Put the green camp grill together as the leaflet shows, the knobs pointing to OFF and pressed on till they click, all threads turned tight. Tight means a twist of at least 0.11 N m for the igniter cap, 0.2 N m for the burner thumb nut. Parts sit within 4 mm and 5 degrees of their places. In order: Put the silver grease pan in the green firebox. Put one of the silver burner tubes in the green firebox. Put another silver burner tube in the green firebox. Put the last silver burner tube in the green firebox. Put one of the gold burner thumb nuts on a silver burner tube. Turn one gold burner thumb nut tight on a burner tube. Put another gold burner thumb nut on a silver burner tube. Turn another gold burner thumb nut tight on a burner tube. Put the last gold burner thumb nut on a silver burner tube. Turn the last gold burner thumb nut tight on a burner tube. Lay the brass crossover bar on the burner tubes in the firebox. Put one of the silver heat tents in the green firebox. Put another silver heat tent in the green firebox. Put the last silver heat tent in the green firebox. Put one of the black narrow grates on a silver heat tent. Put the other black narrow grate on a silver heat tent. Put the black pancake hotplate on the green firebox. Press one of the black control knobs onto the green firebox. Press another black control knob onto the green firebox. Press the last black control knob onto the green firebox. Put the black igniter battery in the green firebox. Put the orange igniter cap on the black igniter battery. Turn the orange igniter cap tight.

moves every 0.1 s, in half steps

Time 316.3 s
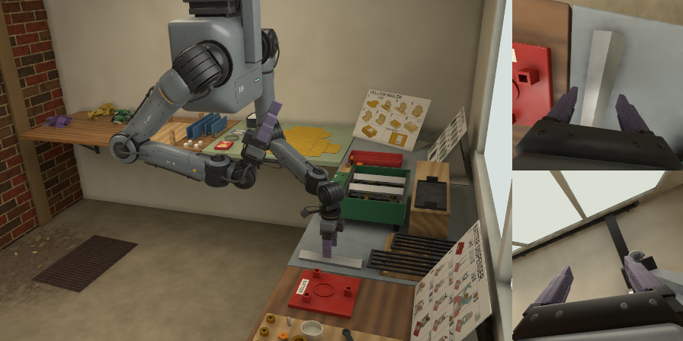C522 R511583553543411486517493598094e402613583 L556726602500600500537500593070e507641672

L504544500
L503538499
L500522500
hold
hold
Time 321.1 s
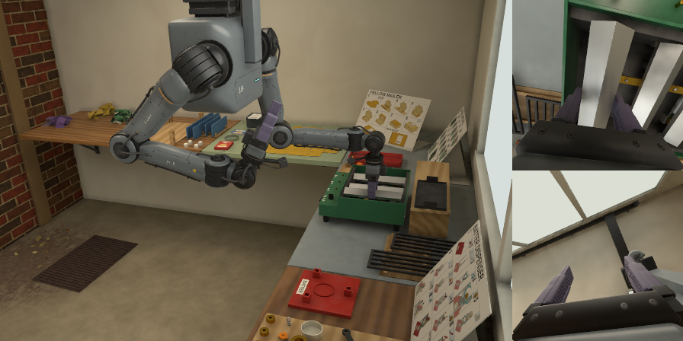C522 R511583553543411486517493598094e402613583 L606705668500600499534501594055e517640675

L500510500
L500510500
L500510500
L500510500
L500510500
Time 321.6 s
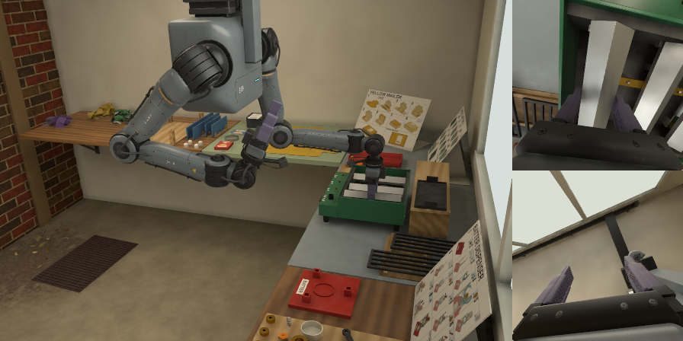C522 R511583553543411486517493598094e402613583 L606708669500600499534501594055e518640676

L502510501
L500508500
hold
L500500500
hold
hold
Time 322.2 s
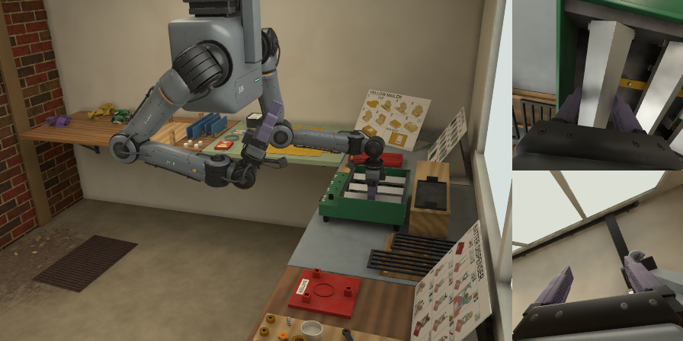C522 R511583553543411486517493598094e402613583 L606710668500600499534501594055e518640676

L500500500
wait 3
L500504500
L500508500
L500508500
L500508500
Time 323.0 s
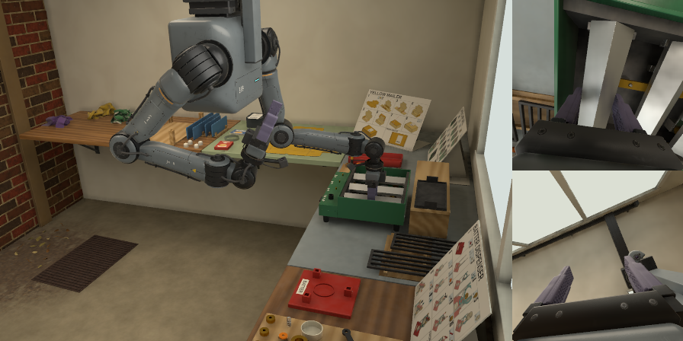C522 R511583553543411486517493598094e402613583 L606711669499600500534501594055e519640677

L502510501
L500498500501500498500
hold
hold
hold
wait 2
